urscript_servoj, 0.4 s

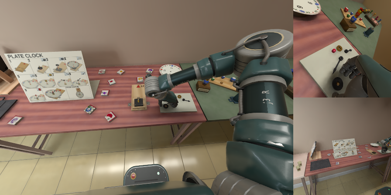R joints 107 31 -126 116 -102 94 -21, 460 -154 44, 0 1 -100, 25 -97 -1, 48, tips 15 15 124, 21 78 125, 4 78 125, -13 79 121, -27 81 109. Torso joints 627. Base. Head -5 52. Camera 129 -9 541, 62 -5 -79, -8 -100 0
servoj([1.8662, 0.5347, -2.2010, 2.0289, -1.7869, 1.6322, -0.3595])
rq_move(128)
set_thumb([0.015, 0.015, 0.124])
set_index([0.021, 0.078, 0.125])
set_middle([0.004, 0.078, 0.125])
set_ring([-0.013, 0.079, 0.121])
set_little([-0.027, 0.081, 0.109])
set_torso([0.627])
set_base([0.000, 0.000, 0.0000])
set_head([-0.0819, 0.9017])

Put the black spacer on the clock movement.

servoj([1.8382, 0.5268, -2.2129, 2.0147, -1.8124, 1.6172, -0.3479])
rq_move(129)
set_thumb([0.015, 0.017, 0.124])
set_index([0.021, 0.077, 0.125])
set_middle([0.004, 0.077, 0.125])
set_ring([-0.013, 0.078, 0.121])
set_little([-0.027, 0.080, 0.109])
set_base([0.000, 0.000, -0.0002])
